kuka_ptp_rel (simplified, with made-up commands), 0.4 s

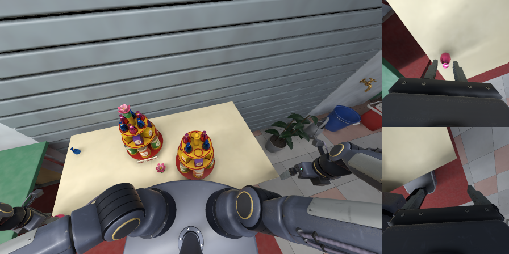R joints 10 -11 -43 129 -27 46 -33, 175 -438 221, 0 0 -100, -7 -100 0, 110. L joints -48 -48 -120 96 -60 47 -69, 38 634 55, 0 0 -100, -32 -95 0, 38. Torso joints 574. Base. Head 0 56. Camera 41 1 795, 56 0 -83, 0 -100 0

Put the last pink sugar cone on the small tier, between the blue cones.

L: GRIP(12.0)
